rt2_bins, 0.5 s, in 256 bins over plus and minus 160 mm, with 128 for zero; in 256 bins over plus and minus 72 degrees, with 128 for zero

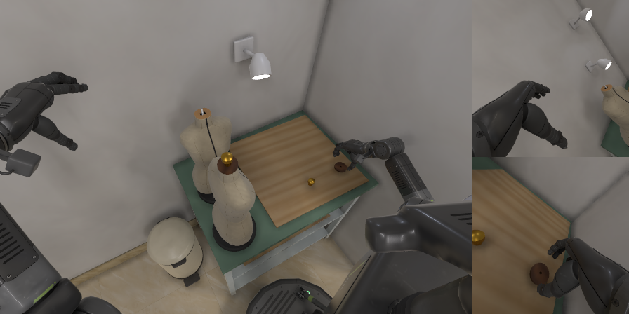R 288 -572 782, 5 4 -100, 94 -33 3, 66, tips 15 6 125, 24 87 125, 6 87 125, -10 40 66, -21 40 60. L 643 143 1317, 33 -47 -82, -47 67 -57, 96, tips 15 12 123, 21 -106 124, 4 -106 125, -13 -107 122, -28 -104 102. Base. Camera 164 170 1640, 44 -41 -80, -72 -70 -3

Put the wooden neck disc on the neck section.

0 127 130 103 128 128 128 78 128 128 128 128 128 128 128 128 128 128 128 128 128 128 128 128 128 128 128 128 128 0 128 128 128 128 128 128 128 128 128 128 128 128 128 128 128 128 128 128
